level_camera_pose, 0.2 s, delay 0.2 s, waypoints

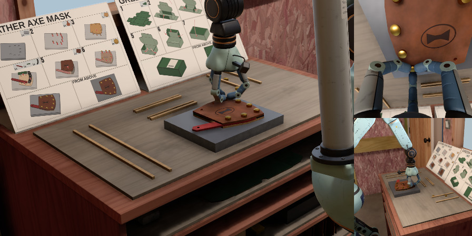R 100 584 1443, 0 100 1, -100 0 1, 9, tips 0 -13 130, 10 6 130, -12 7 130. Base. Camera 630, -2 40 92, 100 4 0
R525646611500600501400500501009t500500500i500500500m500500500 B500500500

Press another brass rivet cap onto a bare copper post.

R525646611500600500400500502014t500496500i503501500m497501500
